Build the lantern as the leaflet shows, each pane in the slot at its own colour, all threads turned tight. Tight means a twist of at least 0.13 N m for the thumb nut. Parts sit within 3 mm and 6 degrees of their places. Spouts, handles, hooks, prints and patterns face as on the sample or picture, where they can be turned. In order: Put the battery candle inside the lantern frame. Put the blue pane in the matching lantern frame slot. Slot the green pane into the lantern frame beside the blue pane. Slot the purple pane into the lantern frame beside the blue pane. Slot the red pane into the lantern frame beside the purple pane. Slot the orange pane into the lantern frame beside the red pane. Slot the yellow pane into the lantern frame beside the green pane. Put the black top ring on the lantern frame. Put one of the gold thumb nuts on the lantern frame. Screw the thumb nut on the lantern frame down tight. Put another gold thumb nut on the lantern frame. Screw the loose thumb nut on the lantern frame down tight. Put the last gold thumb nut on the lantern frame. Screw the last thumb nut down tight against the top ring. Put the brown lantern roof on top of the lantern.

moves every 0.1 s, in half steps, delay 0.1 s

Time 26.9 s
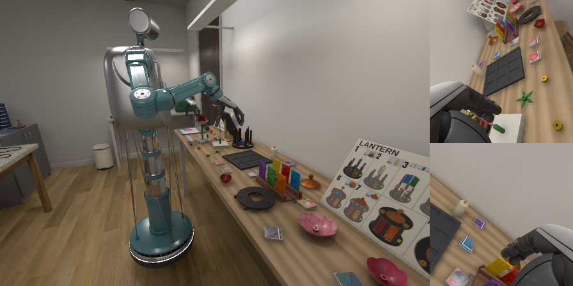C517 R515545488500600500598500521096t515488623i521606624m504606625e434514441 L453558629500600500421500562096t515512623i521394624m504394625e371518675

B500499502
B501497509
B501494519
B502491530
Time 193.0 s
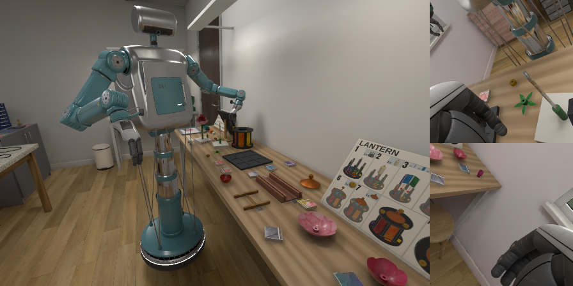C517 R429558414500600500558500418030t515525624i521569625m504570626e351529463 L530572619500600500554500584022t517479624i515427626m506457567e482507656

L432520418m500499505
L429538412t499500500
L429540412e476524492
L427538415
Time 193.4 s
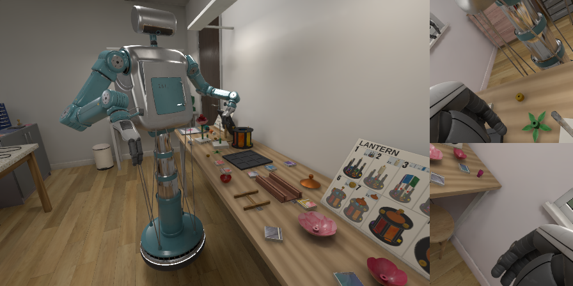C517 R429558414500600500558500418030t515525624i521569625m504570626e351529463 L515577602500600500554500584023t515480625i515427626m506457574e475511657

L427538415
L427540415
L429540414
L429538414
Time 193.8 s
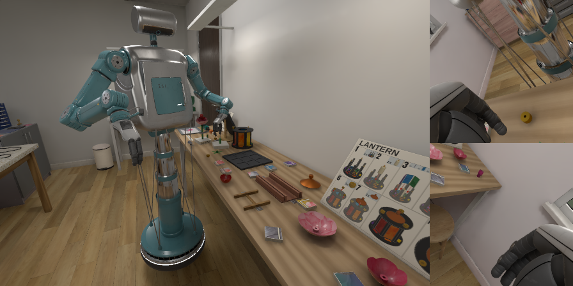C517 R429558414500600500558500418030t515525624i521569625m504570626e351529463 L500585584500600500554500584024t515480624i515427626m506456574e471517653

L430540416e474552456
L439552427500502500500e472554450
L452564443
L472560468
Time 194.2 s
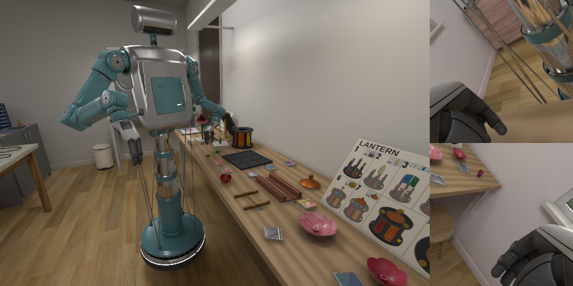C517 R429558414500600500558500418030t515525624i521569625m504570626e351529463 L487595567500600500555500584024t515480624i515427626m506456574e466527644

L490548487
L498528498
hold
hold
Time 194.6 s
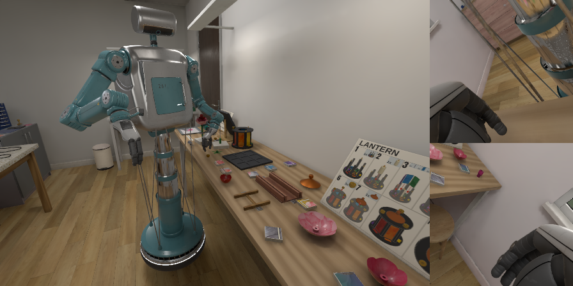C517 R429558414500600500558500418030t515525624i521569625m504570626e351529463 L484603565500600500555500584024t515480624i515427626m506456574e464532639

hold
L503522504500494500500
L503544504500490500500
L502554502500492500500
L500548500
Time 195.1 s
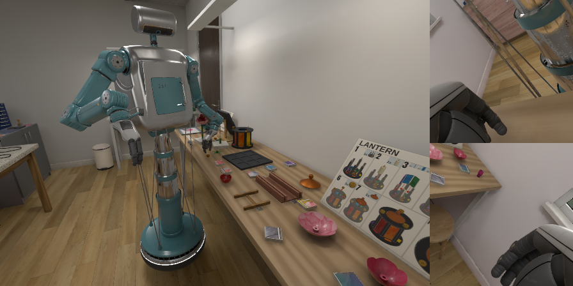C517 R429558414500600500558500418030t515525624i521569625m504570626e351529463 L484608565500600500552500586024t515480624i515427626m506456574e463533638

L500528500
hold
L500500500
hold
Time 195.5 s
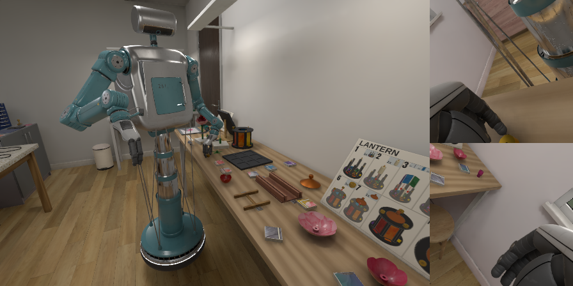C517 R429558414500600500558500418030t515525624i521569625m504570626e351529463 L485614565500600500551500586024t515480624i515427626m506456574e463535635

hold
Lt500496500i500506500
hold
Lt500496500i500506500
Lt500496500i500506500
Li500506500
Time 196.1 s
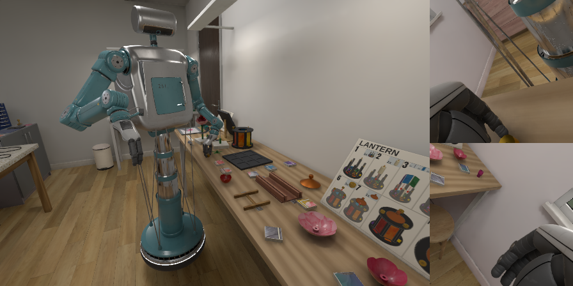C517 R429558414500600500558500418030t515525624i521569625m504570626e351529463 L484614565500600500551500586017t515476624i515432626m506456574e463535635

Lt500496500i500506500
Lt500496500i501507500
Lt500499500i500502499
Lt500496499i501506498
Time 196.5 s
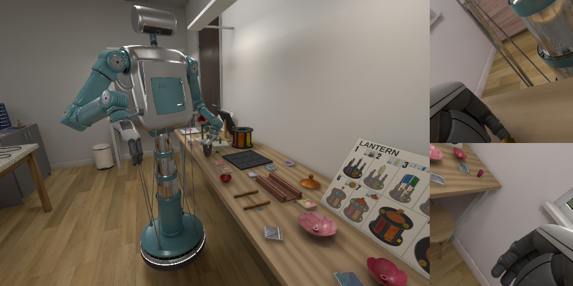C517 R429558414500600500558500418030t515525624i521569625m504570626e351529463 L484614565500600500551500586011t515473624i515438626m506456574e463535635

Lt500490498i501510497m500500497
Lt501486496i502513496
Lm500500497
Lt502486496i502513495m500500497
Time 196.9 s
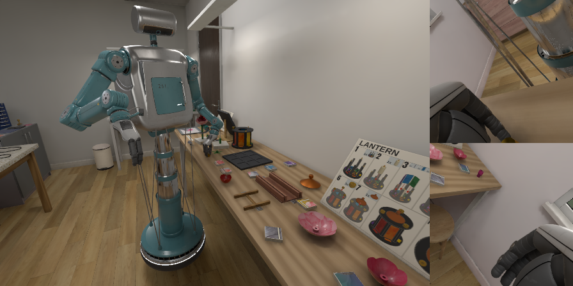C517 R429558414500600500558500418030t515525624i521569625m504570626e351529463 L484614565500600500551500586010t515473624i515440625m506456572e463535635

Li502514496m500500497
Lm500500497
hold
Lm500500497
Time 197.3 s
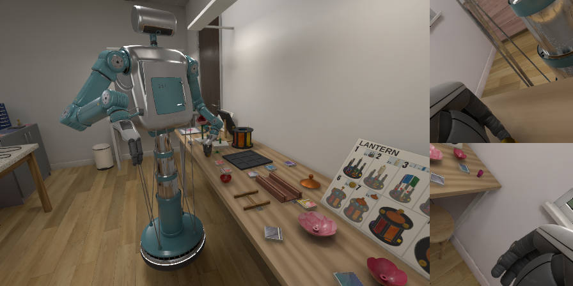C517 R429558414500600500558500418030t515525624i521569625m504570626e351529463 L484614565500600500551500586009t515472624i515440626m507456568e463535635

L500496500
L502474500
L504446501500498500500m500500497e495486521
L518416509500490500500e495476533
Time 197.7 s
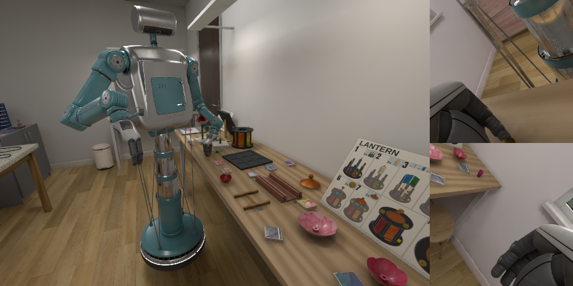C517 R429558414500600500558500418030t515525624i521569625m504570626e351529463 L485612565500600500551500586009t515472624i515440626m507456566e463534636

L533398519500482500500e499466543
L560400531500470500500e503462544
L580414542500458500500e500466538
L598434551500450500500e497474529
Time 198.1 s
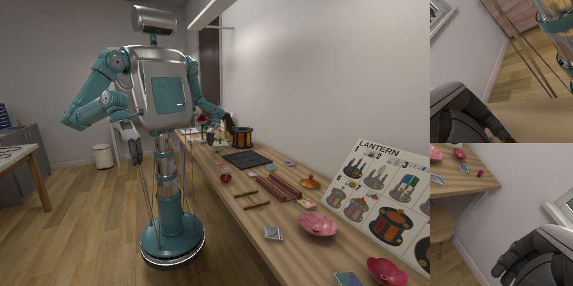C517 R429558414500600500558500418030t515525624i521569625m504570626e351529463 L492593569500600500539500592009t515472624i515440626m507456563e463528644

L606448556500444500500
L609454557500442500500
L609456557500442500500
L609456557500444500500
